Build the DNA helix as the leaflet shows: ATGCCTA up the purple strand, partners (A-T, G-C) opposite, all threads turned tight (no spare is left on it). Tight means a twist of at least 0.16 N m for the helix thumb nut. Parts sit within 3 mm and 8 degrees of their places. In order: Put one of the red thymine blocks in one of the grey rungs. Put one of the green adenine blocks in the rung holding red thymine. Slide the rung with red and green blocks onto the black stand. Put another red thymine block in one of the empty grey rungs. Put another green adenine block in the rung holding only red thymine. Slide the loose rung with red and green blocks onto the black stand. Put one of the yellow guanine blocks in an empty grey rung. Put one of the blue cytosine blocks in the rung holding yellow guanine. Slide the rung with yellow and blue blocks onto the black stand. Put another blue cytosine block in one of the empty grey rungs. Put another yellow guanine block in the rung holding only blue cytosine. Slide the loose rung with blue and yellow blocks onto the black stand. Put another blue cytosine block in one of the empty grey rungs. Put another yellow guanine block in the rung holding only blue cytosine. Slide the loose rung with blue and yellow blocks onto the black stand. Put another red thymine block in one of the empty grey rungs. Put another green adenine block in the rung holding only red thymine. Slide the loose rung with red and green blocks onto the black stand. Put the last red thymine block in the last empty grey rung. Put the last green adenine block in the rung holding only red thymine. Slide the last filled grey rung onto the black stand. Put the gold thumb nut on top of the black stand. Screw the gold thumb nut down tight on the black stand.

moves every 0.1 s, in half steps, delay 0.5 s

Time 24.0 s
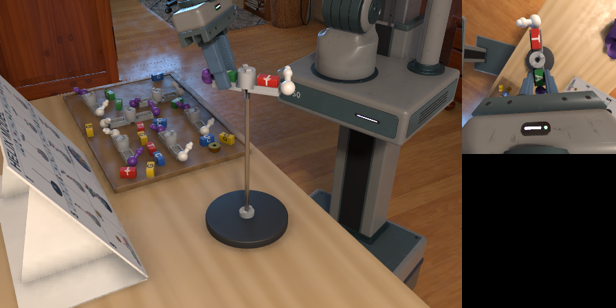C532 R499581435530595489464500407022e538502506

R497512501
R497528501
R497556501
R496578500
R496590500499500502500
R497592501500500504500
R497594501
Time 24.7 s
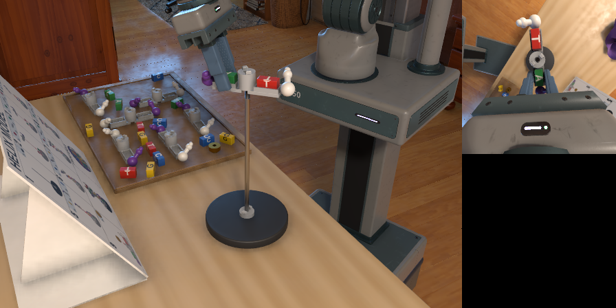C532 R499583435531594488464500407022e537502506

R498594499
R498594499e481532467
R498592499
R497594501
R497590501
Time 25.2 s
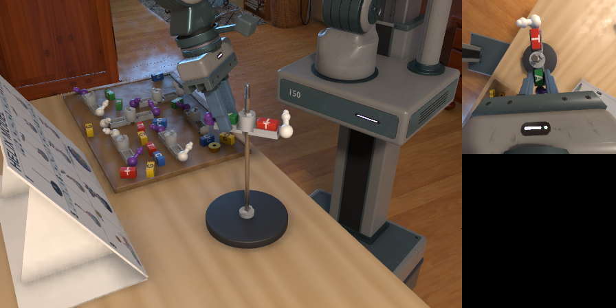C532 R500602435529595488464500407022e534506502

R498570499
R498548499
R497528501
R497518501
R497510501
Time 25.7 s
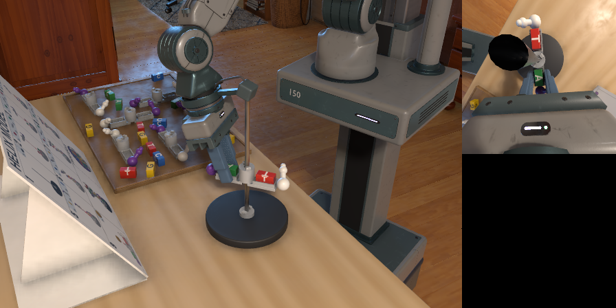C532 R500628435529595489464500407022e527515493

R497510501
hold
hold
R498508499503494504500
R497506496503488504500
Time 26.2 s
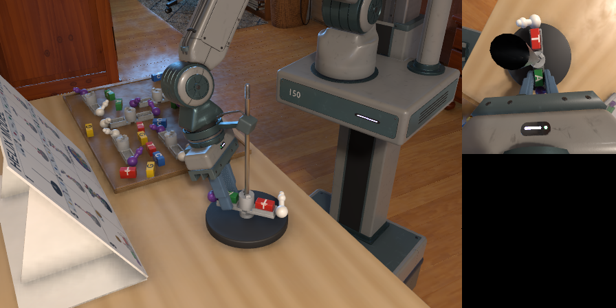C532 R500640435529595488465499407022e523521490

R496508498
R498510499
R498510499502500501500
hold
hold
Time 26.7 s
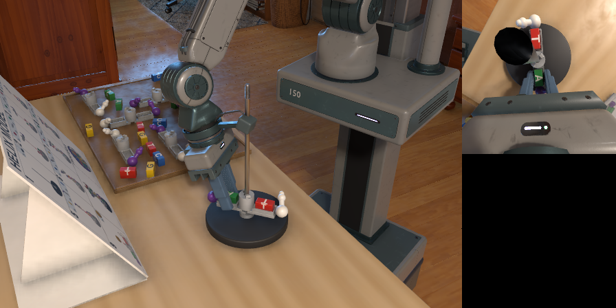C532 R500640435529595488466499406022e523522490

R498508504502514501500
R501506507502526501500
R499508506503520504500
hold
R499510502
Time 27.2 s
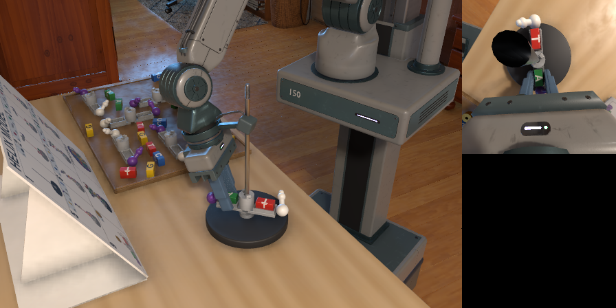C532 R500640435530595490470499405022e522522489

hold
R497508501502500501500
hold
R498508499502496501500
R496506495502480501500
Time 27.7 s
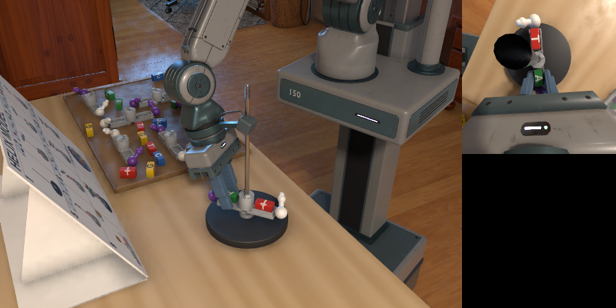C532 R500640436528595486459499409022e523521491

R496504491502464501500
R495508493502472501500
Re504508488
hold
R498510499501500503500
hold
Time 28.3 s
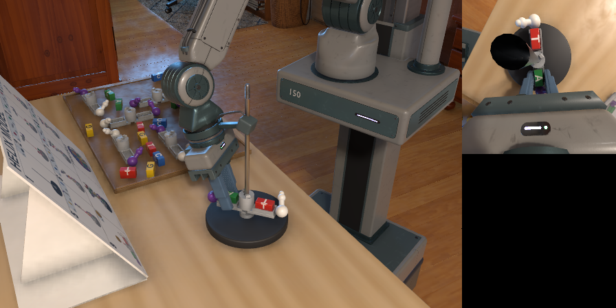C532 R500640435529595489468500405022e523522490

hold
R501506507501528503500
R502506513501550503500
R501506512502540501500
R500508504
hold
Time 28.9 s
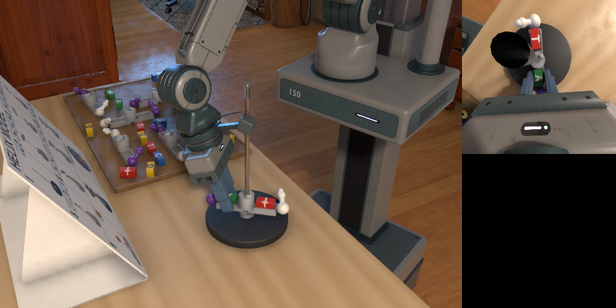C532 R500640435531595492476499403022e522523488

hold
R495504493502466501500
R492502485502438501500
R495506488500452500500
R497508494
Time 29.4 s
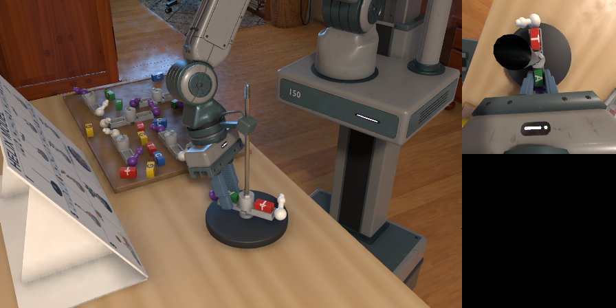C532 R500640436527595485453499412022e524520491

R496508498501498503500
hold
hold
R502506510501542503500e517482507
R506506519502576501500e525466517
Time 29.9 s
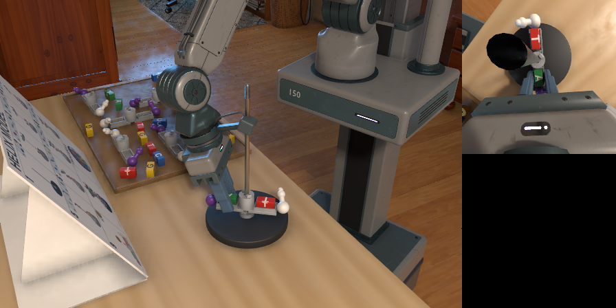C532 R499640434531595494481500402022e522524489

R503506515502558501500
R501508507
R499504502502504501500
hold
R499500502500500500500
